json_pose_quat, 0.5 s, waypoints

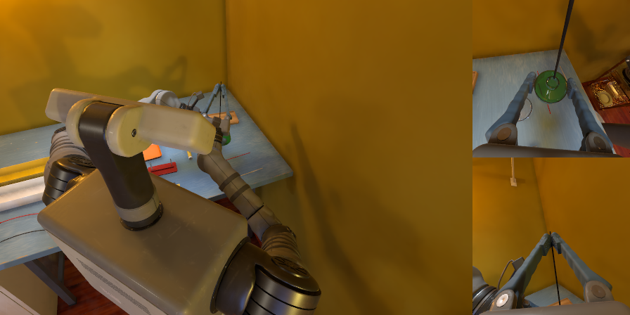R 584 209 342, 78 30 55, 40 -92 -6, 1. L 582 210 145, 40 -70 -59, -87 -50 0, 67. Camera -140 -273 818, 64 37 -68, 50 -87 -1
{"right": {"position": [0.584, 0.209, 0.342], "rotation": [0.194, -0.467, -0.068, -0.860], "gripper": 0.001}, "left": {"position": [0.582, 0.210, 0.145], "rotation": [0.227, 0.770, -0.447, 0.393], "gripper": 0.067}}

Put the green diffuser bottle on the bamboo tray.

{"right": {"position": [0.583, 0.208, 0.326], "gripper": 0.000}, "left": {"gripper": 0.058}}
